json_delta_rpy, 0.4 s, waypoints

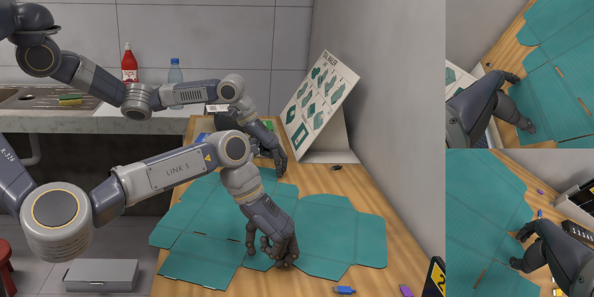R 641 -178 818, -14 4 -99, 94 -32 -14, 41, tips 15 18 124, 23 74 125, 6 75 125, -10 40 66, -22 39 60. L 657 201 821, -11 3 -99, -97 23 12, 96, tips 15 12 123, 24 -106 124, 7 -108 125, -10 -40 67, -21 -39 59. Base. Camera 550 -839 1335, 0 92 -40, 100 0 1

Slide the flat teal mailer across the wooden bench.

{"right": {"position": {"x": 0.3, "y": 11.0, "z": -3.1}, "rotation": {"roll": 0.2, "pitch": 0.7, "yaw": 8.1}, "grip": 0.44, "thumb": {"thumb_x": 0.1, "thumb_y": -0.2, "thumb_z": 0.0}, "index": {"index_x": 0.6, "index_y": 0.5, "index_z": 0.3}, "middle": {"middle_x": 0.0, "middle_y": 0.2, "middle_z": 0.0}, "ring": {"ring_x": 0.0, "ring_y": 0.0, "ring_z": -0.1}, "little": {"little_x": 0.5, "little_y": 0.7, "little_z": -0.2}}, "left": {"position": {"x": -50.2, "y": 8.4, "z": -2.8}, "rotation": {"roll": 0.2, "pitch": 0.7, "yaw": 5.4}, "thumb": {"thumb_x": 0.0, "thumb_y": -0.3, "thumb_z": 0.1}, "index": {"index_x": -0.4, "index_y": 0.3, "index_z": 0.1}, "middle": {"middle_x": -0.8, "middle_y": 4.6, "middle_z": 1.1}, "ring": {"ring_x": -0.1, "ring_y": -0.1, "ring_z": -0.3}, "little": {"little_x": -0.1, "little_y": 0.3, "little_z": 0.8}}, "base": {"forward": -0.1, "left": 0.2, "turn_left": 0.0}}
